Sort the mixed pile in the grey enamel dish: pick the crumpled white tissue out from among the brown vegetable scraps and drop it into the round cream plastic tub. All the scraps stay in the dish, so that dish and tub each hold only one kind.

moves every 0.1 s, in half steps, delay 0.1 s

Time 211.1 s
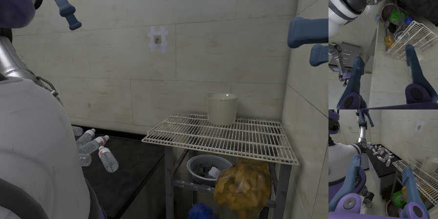C515 R544501318431507572571523567100e552563245 L449484374543590502472512595100e372485407

hold
L510512500494498501500
L527530502484492501500
L545550505472488501500
L562566506462484502500
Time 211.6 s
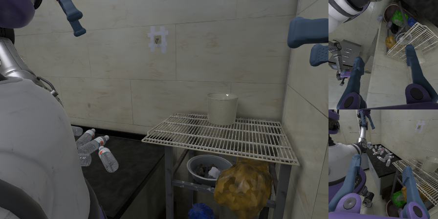C515 R544501318431507572571523567100e552563245 L453489374543590496468520593100e373486409

L570576507458480503500
L572578509456478503500
L572578509456476503500
L572578509456476505500
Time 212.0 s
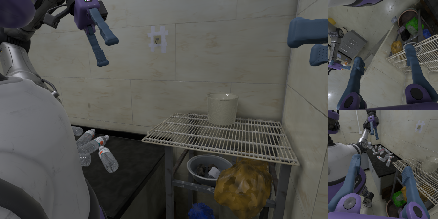C515 R544501318431507572571523567100e552563245 L468505376544586474454546576100e377492418

L570578509456476503500
L570580509456476503500
L568580509454474501500
L568582509454474501500
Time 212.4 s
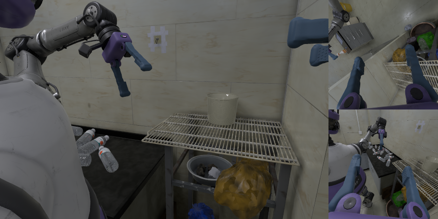C515 R544501318431507572571523566100e552563245 L484523378547575454441566547100e383500428

L566582510453472499500
L566584510451470500497
L564582510451468498500
L562584510451466496494
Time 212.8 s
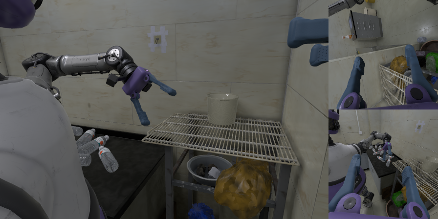C515 R544501318431507572571523566100e552563245 L498541380559555440435576506097e389514436

L558582511454462493500
L555580513456458493495
L547570515461460494500
L536560512467464495500
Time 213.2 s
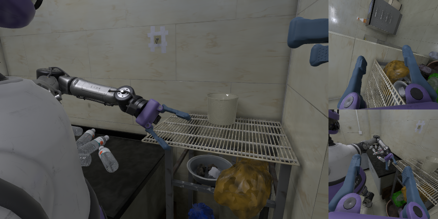C515 R544501318431507572571523566100e552563245 L511559382577530444444573462088e393526439

L528552512473466496496
L524552512473460496500e508576497
L525554514469454495496
L523554517465450498500
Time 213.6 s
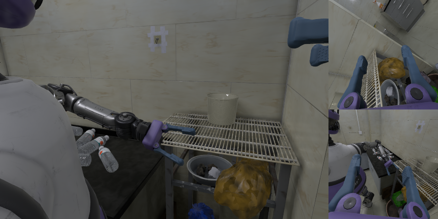C515 R544501318431507572571523567100e552563245 L517571385592516463462563432081e397542440

L520546513467448497496
L516542512468448501500
L512536512468448503496
L509530517470446505500
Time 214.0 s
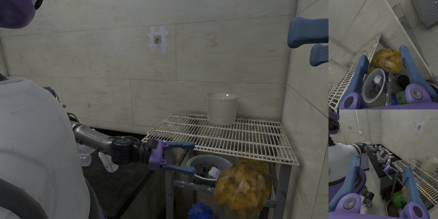C515 R544501318431507572571523567100e552563245 L522581388599510498494542410073e398567433

L505528519471446507496
L502526524469448509500e536588433
L499524529469448511496e544578434
L499520533470448513500e552570431
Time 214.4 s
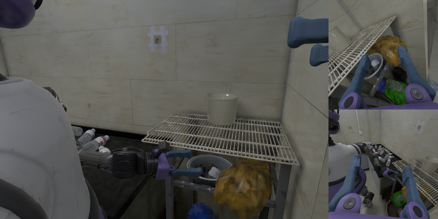C515 R544501318431507572571523567100e552563245 L522587393592519534530521407065e405589419

L498518535470448515500e560562430
L494518537470450517500e565550437
L494516539468454517500
L496510535472460515500
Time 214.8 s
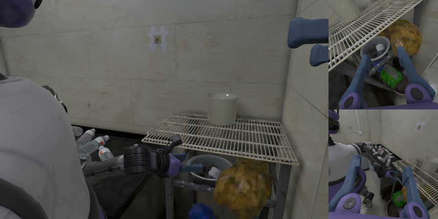C515 R544501318431507572571523567100e552563245 L521591400571539558561505421064e417603405

L495506529478470512500
L497502519487482508500
hold
hold
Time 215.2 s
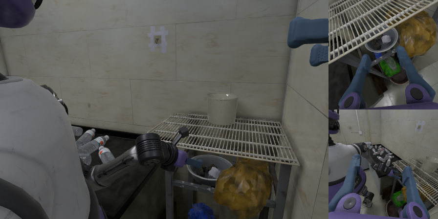C515 R544501318431507572571523567100e552563245 L521592406556553564575500434064e428607398

hold
L509518509502504500500
L522538521506506501500
L530552536510508498500
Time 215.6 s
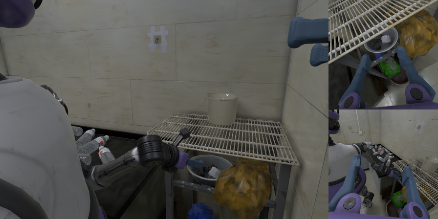C515 R544501318431507572571523567100e552563245 L522595407557552564574501433064e427607398

L538556547513510494500
L548554557516506489500e480486528
L555548564518502485500
L556538558514500488500
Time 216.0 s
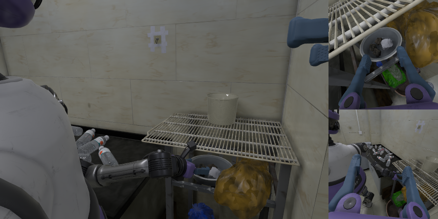C515 R544501318431507572571523567100e552563245 L531606418562541566571505430064e422604403

L555530550511498494500
L549526543504496499500
L543526538499496504500
L536526533493496505500
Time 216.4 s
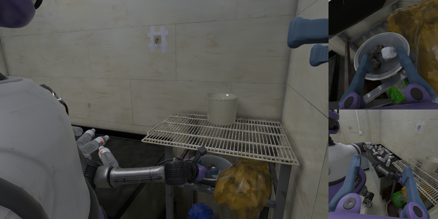C515 R544501318431507572571523567100e552563245 L543613429562536570573507432064e429604403

L531528529489494506500
L528530526489494506500e538494500
L526530522488494504500e535494501
L521528519488494504500
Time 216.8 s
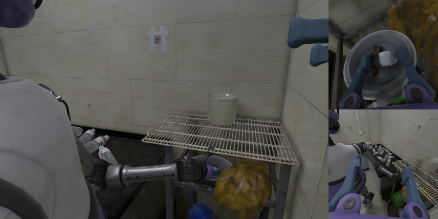C515 R544501318431507572571523567100e552563245 L549620436557543570576506435064e437603403

L517524516490494504500
L509514509494496503500
hold
hold
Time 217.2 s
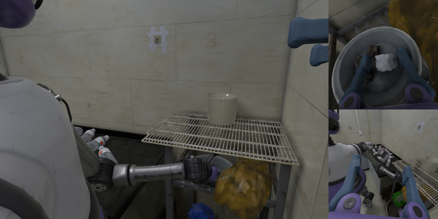C515 R544501318431507572571523567100e552563245 L552624438553548569578503438064e443602402

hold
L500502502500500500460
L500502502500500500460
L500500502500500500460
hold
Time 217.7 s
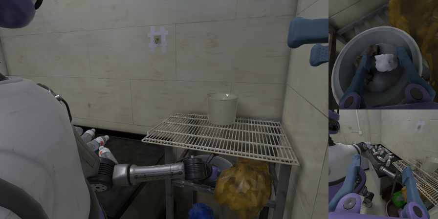C515 R544501318431507572571523567100e552563245 L552624439553548569578503438063e443602402

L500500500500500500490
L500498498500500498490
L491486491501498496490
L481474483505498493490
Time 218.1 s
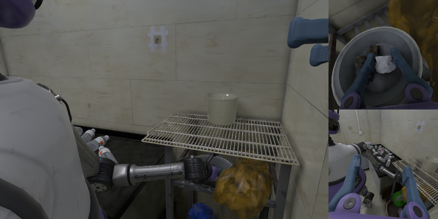C515 R544501318431507572571523567100e552563245 L552624439554548569578503438036e443602402

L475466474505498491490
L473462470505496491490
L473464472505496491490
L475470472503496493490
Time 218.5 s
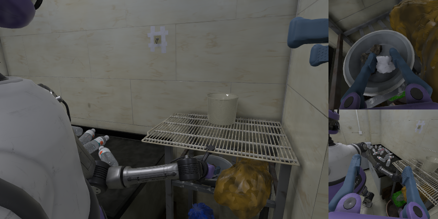C515 R544501318431507572571523567100e552563245 L547617433555543572579500439030e438604400

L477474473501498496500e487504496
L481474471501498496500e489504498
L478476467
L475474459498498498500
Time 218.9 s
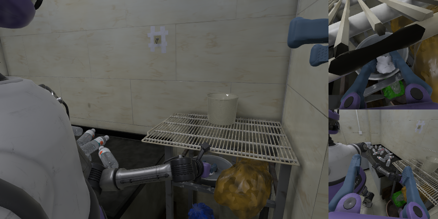C515 R544501318431507572571523567100e552563245 L542611427555539573580498441030e434606399

L471468446494498501500
L467460434490498504490
L466454428487500508490
L470446428485504510490e528504473
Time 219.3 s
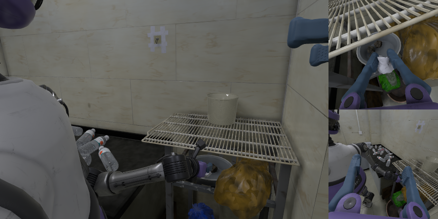C515 R544501318431507572571523567100e552563245 L536604415554543572581495442019e433608394

L480430440486506512493e549498480
L491418459486506514494e572490484
L504412487488508512500e585478498
L517410518490510512500e585466515
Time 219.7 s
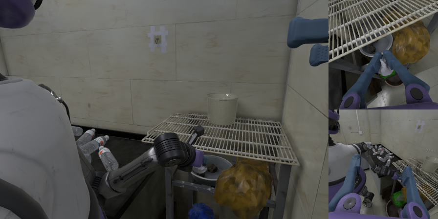C515 R544501318431507572571523567100e552563245 L531589402553555565579496439002e443608389

L527416542493512509500e579458526
L532424558495510507500e566454534
L535432569497510505500
L539436577499510504500
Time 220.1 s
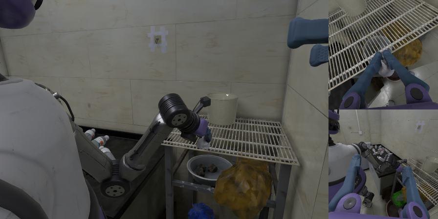C515 R544501318431507572571523567100e552563245 L536570410554562557574497433002e460599395

L539440581500510502500
L540444583500508502500
L540446585500508502500
L540448587500508500500
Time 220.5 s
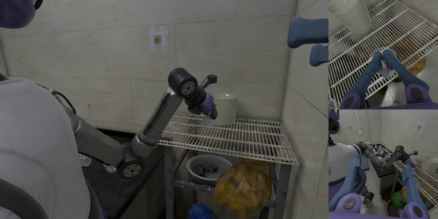C515 R544501318431507572571523567100e552563245 L545557428556564552569499428002e469588404

L543452588500508500500
L543454588502506500500
L543456590502506500500
L543462590500506500500
